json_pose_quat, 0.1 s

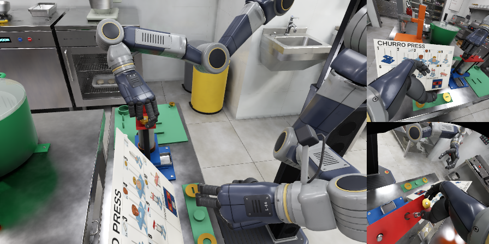R 528 21 252, 0 -1 -100, -53 85 -1, 37, tips 15 21 124, 23 72 125, 6 73 125, -10 40 66, -21 39 60. L 387 287 251, 7 -74 -67, -100 -9 0, 59, tips 15 -9 124, 23 -84 125, 6 -84 125, -10 -41 66, -21 -39 60. Base. Camera 532 580 643, -17 -79 -59, -98 18 4
{"right": {"position": [0.528, 0.021, 0.252], "rotation": [0.001, 0.275, -0.961, 0.004], "gripper": 0.037, "thumb": [0.015, 0.021, 0.124], "index": [0.023, 0.072, 0.125], "middle": [0.006, 0.073, 0.125], "ring": [-0.010, 0.040, 0.066], "little": [-0.021, 0.039, 0.060]}, "left": {"position": [0.387, 0.287, 0.251], "rotation": [0.275, 0.676, -0.614, 0.301], "gripper": 0.059, "thumb": [0.015, -0.009, 0.124], "index": [0.023, -0.084, 0.125], "middle": [0.006, -0.084, 0.125], "ring": [-0.010, -0.041, 0.066], "little": [-0.021, -0.039, 0.060]}, "base": [0.000, 0.000, 0.000]}

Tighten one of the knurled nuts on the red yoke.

{"right": {"position": [0.528, 0.020, 0.252], "gripper": 0.028, "thumb": [0.015, 0.026, 0.124], "index": [0.023, 0.067, 0.125], "middle": [0.006, 0.069, 0.125], "ring": [-0.010, 0.041, 0.066]}, "left": {"thumb": [0.015, -0.008, 0.124], "ring": [-0.010, -0.041, 0.065]}}
